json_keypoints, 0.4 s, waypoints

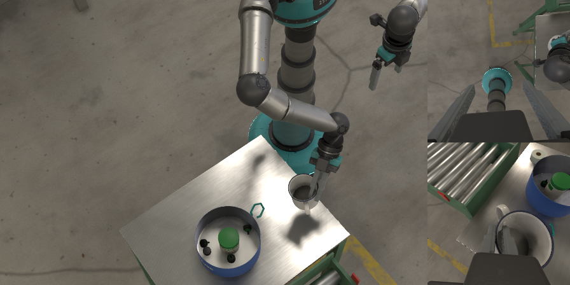R 466 -326 161, 32 -54 -78, -89 -46 -5, 9. L 398 -54 438, 0 0 -100, 0 -100 0, 80. Camera 956 -901 1803, -43 24 -87, 58 81 -7
{"right": {"points": [426.9, -261.6, 254.6, 478.5, -319.6, 162.0, 452.7, -333.0, 160.6]}, "left": {"points": [397.6, -53.7, 558.3, 397.8, -103.7, 438.3, 397.6, -3.7, 438.3]}}

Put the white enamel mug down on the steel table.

{"right": {"points": [433.2, -224.7, 172.4, 474.6, -298.0, 86.3, 457.4, -308.0, 88.9]}, "left": {"points": [397.5, -53.6, 558.3, 397.6, -103.7, 438.3, 397.4, -3.7, 438.3]}}
